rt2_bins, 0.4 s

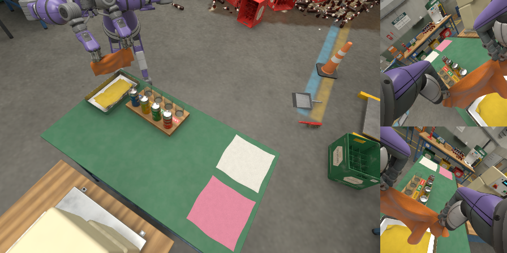R 568 -143 317, 0 0 -100, 92 40 0, 0, tips 13 36 123, 21 44 123, 4 46 125, -13 47 122. L 503 -1 318, 1 1 -100, -92 -39 -1, 0, tips 18 -36 123, 17 -48 125, 5 -42 123, -13 -47 122. Base. Camera 1489 15 1035, -49 21 -85, 29 95 6

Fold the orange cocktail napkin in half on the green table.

0 128 128 128 128 128 128 255 128 128 128 128 128 128 128 128 128 128 128 128 128 128 128 128 128 128 255 128 128 128 128 128 128 128 128 128 128 128 128 135 184 108
